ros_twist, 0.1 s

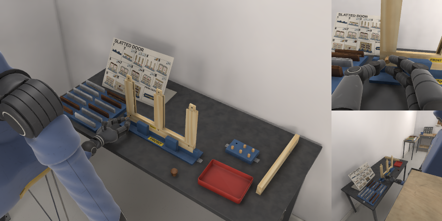R 694 27 50, 100 3 -6, 3 -100 0, 2, tips 0 -14 176, 15 14 177, -15 6 176. Base. Camera -350 -1003 1331, 62 45 -64, 59 -80 0

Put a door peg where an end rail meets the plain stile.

twist: {linear: {x: 0.026, y: 0.000, z: -0.005}, angular: {x: 0.00, y: 0.00, z: 0.00}}
gripper: {position: 0.000}
thumb: {thumb_x: 0.000, thumb_y: 0.000, thumb_z: 0.000}
index: {index_x: 0.000, index_y: 0.000, index_z: 0.000}
middle: {middle_x: 0.000, middle_y: 0.000, middle_z: 0.000}
cmd_vel: {linear: {x: 0.000, y: 0.000}, angular: {z: 0.00}}
